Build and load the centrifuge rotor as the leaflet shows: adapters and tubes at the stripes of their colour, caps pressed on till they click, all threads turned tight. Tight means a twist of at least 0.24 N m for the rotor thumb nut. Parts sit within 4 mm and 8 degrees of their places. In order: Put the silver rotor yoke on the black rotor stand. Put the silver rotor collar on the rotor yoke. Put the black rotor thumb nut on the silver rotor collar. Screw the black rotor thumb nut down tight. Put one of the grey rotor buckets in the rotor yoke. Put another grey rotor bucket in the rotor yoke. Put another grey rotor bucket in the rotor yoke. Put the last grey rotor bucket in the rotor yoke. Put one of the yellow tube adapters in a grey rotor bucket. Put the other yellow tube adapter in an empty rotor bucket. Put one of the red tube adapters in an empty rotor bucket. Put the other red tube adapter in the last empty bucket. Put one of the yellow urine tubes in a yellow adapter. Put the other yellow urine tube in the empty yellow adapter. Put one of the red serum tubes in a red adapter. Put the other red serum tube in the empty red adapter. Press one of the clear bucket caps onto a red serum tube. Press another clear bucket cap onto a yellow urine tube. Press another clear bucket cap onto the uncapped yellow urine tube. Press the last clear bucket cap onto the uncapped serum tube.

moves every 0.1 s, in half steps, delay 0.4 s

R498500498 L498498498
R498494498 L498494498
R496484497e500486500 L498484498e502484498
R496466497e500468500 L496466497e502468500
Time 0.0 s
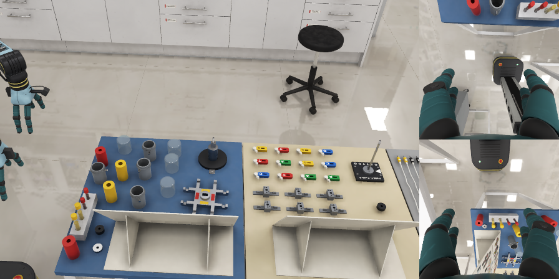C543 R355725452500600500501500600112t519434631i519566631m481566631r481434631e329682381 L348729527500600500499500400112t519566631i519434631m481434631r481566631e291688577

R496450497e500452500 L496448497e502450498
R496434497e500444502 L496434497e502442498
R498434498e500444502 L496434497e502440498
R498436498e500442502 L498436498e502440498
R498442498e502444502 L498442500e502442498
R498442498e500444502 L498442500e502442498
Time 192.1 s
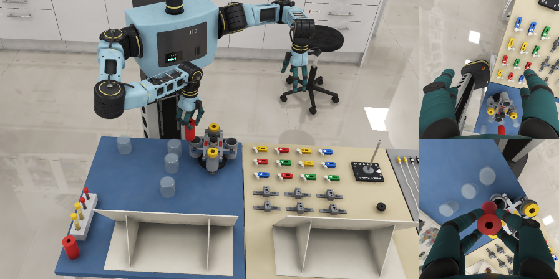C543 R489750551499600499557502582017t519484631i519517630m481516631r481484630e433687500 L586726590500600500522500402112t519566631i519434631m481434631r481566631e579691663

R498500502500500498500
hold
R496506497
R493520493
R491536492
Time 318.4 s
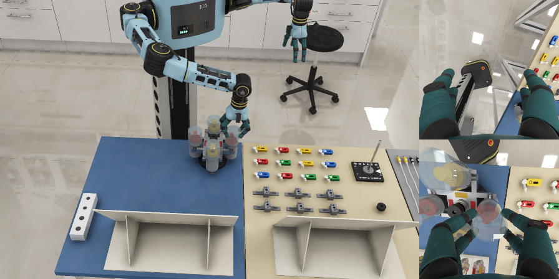C543 R527763550492600500600508503039t519473630i519528631m481527631r481474630e458687558 L593726642500600500522500402112t519566631i519434631m481434631r481566631e586692716

R488502500498500487500
R489504502499500486500
R491506503501500486500
R495506503
R498506502
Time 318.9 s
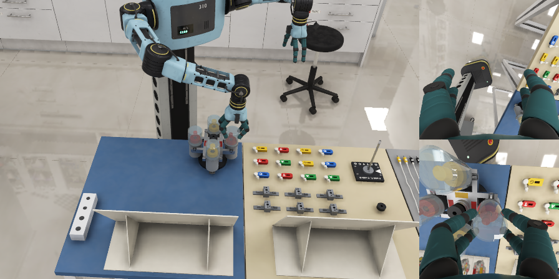C543 R526763550495600500600505503039t519473630i519528631m481527631r481474630e455687557 L593726642500600500522500402112t519566631i519434631m481434631r481566631e586692716

Rt499521494i501464485m501466486r501534486
R498502500i501464485m501466486r501534486
Ri501465485m501466486r501534486
Ri501465485m501466486r501534486
Ri501465485m501466486r501534486
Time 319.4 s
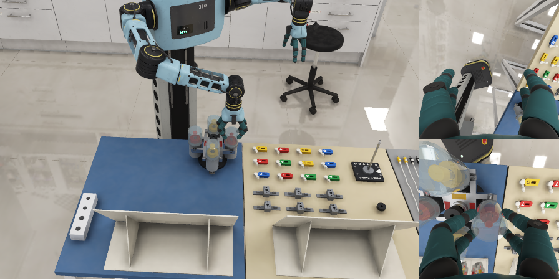C543 R525764550501600500600499503039t519473630i519528631m481527631r481474630e451688556 L593726642500600500522500402112t519566631i519434631m481434631r481566631e586692716

Ri501465485m501466486r501534486
R498504502i501465485m501466486r501534486
R498512502i501465485m501466486r501534486
R498518502i501465485m501466486r501534486
R496524501i501465485m501466486r501533486
R496526501500500500500i501465485m501466485r501533486
Rt500522493m500466486
R496518499
R496508499
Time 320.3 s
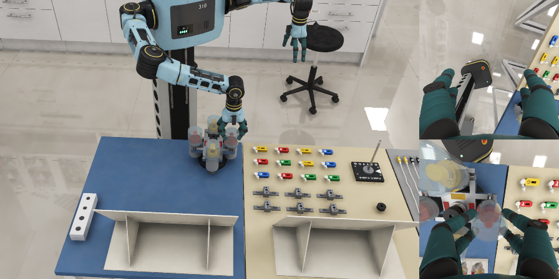C543 R525765550501600499600499503039t519473630i519528631m481527631r481474630e452689556 L593726643500600500522500402112t519566631i519434631m481434631r481566631e586692716

R496498499
R498492502
R498488502
hold
hold
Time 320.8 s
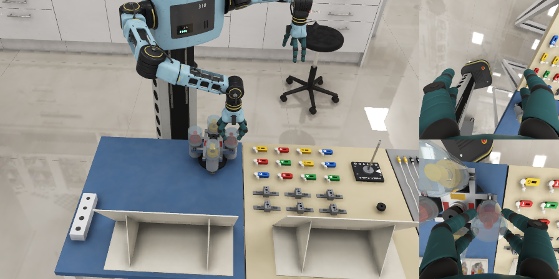C543 R525765550501600499600499503039t519473630i519528631m481527630r481473630e451689556 L593726643500600500522500402112t519566631i519434631m481434631r481566631e587692715

hold
hold
hold
hold
R496502499
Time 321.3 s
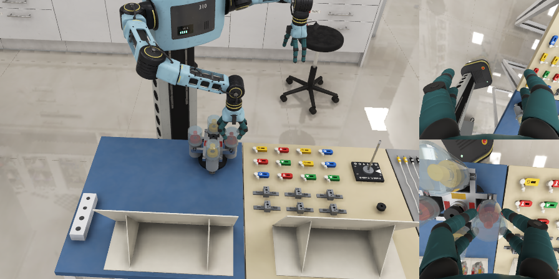C543 R525764550501600500600499503039t519473630i519528631m481527630r481473630e451688556 L593726642500600500522500402112t519566631i519434631m481434631r481566631e586692716

R496504499
R496506501
R498504502e506496503
hold
hold
R496500501
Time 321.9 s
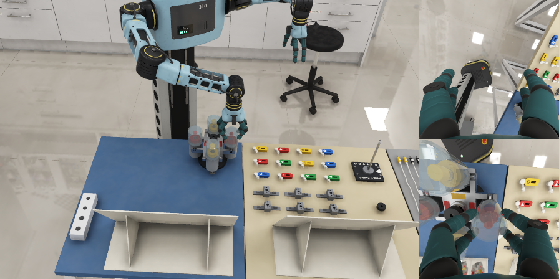C543 R525765550501600500600499503039t519473630i519528631m481527630r481473630e451689556 L593726642500600500522500402112t519566631i519434631m481434631r481566631e586692716

hold
hold
Rt500511497i500482495m500482495r500518495
Rt500499500i500499500m500500501r500499500
Rt500498500i500502500m500502500r500498500
Rt500496500i500504500m500504500r500496500
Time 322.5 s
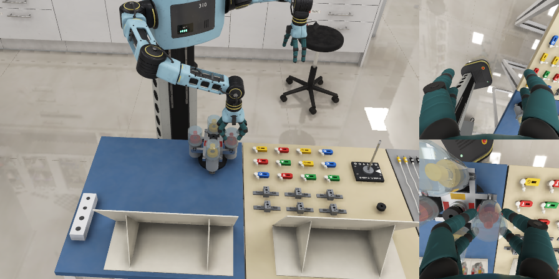C543 R525765550501600500600499503041t519472630i519529631m481528631r481473631e452688556 L593726642500600500522500402112t519566631i519434631m481434631r481566631e586691716

Rt500496500i500504500m500504499r500496500
hold
Rt500499500
Rm500501500r500498500
Rt499499500i500501500m500502500r500498500
Rt499499501m500502501
Rt499498501
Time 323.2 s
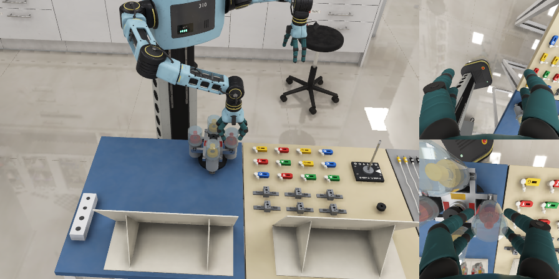C543 R525765550501600500600499503050t519467630i519533631m481533630r481468631e451688556 L593726642500600500522500402112t519566631i519434631m481434631r481566631e586691716

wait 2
R498478502t500488500i500512500m500511500r500488500
R496454501t500487500i500514500m500513500r500485500
R481426503500498500500m500512500
R463410503500494500500t500495500i500507500r500493500
R428412507500488500500
R395420510500482500500e394452477 Le502496498
R368436513500478500500e371456483
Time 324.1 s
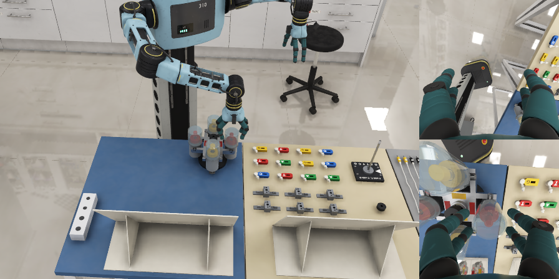C543 R525761550501600500600499503073t518455631i519543631m481543631r481456631e450685555 L593726642500600500522500402112t519566631i519434631m481434631r481566631e586691716

R353448514502476502500
R349458516502474502500
R349462517501472504500
R349464517501472504500
R349462517501472504500
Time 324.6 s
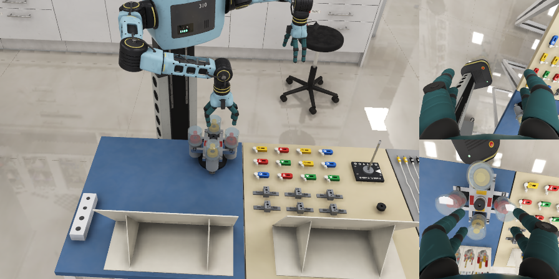C543 R509746551502600499599498513080t518452631i519548631m481548631r481452631e429676551 L593726642500600500522500402112t519566631i519434631m481434631r481566631e586690716

R347462517502472502500
R349464516502474502500
R355466515502478502500
R367470515501480504500
R388474512501484504500
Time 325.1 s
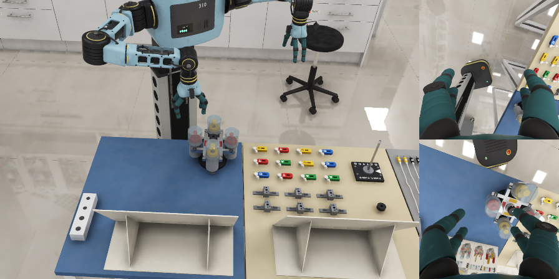C543 R479738554502600499595499531080t518452631i519548631m481548631r481452631e398675558 L593726642500600500522500402112t519566631i519434631m481434631r481566631e586690716

R412480513
R444486508502494502500
hold
R489498502502498502500
hold
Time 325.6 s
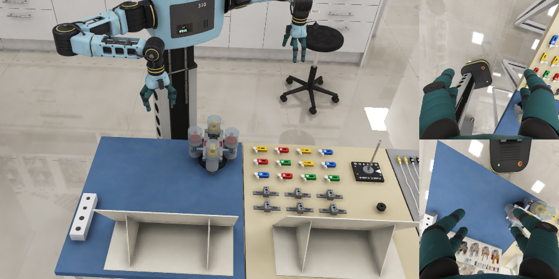C543 R452731557502600499589499545080t518452631i519548631m481548631r481452631e376678575 L593726642500600500522500402112t519566631i519434631m481434631r481566631e586690716

hold
hold
hold
hold
hold
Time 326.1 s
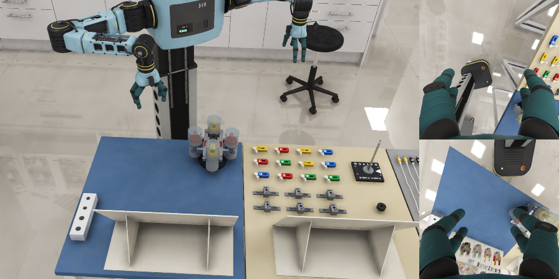C543 R447730557500600500588500547080t518452631i519548631m481548631r481452631e373678578 L593726642500600500522500402112t519566631i519434631m481434631r481566631e586690716

hold
hold
hold
hold
hold
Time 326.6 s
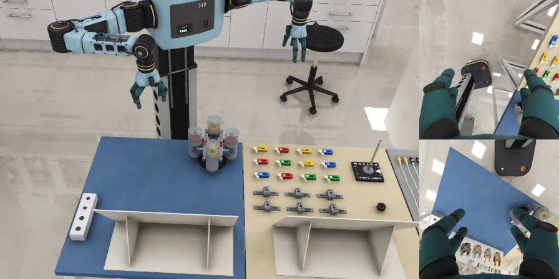C543 R447730558500600500588500547080t518452631i519548631m481548631r481452631e373678578 L593726642500600500522500402112t519566631i519434631m481434631r481566631e586690716

hold
hold
hold
hold
hold
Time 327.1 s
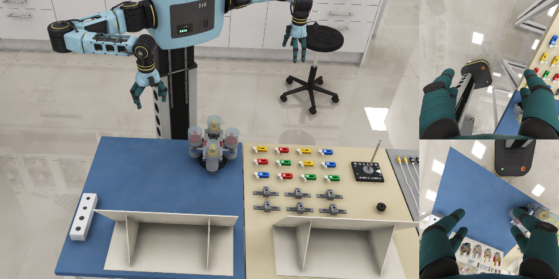C543 R447730558500600500588500547080t518452631i519548631m481548631r481452631e373678578 L593726642500600500522500402112t519566631i519434631m481434631r481566631e586690716

done
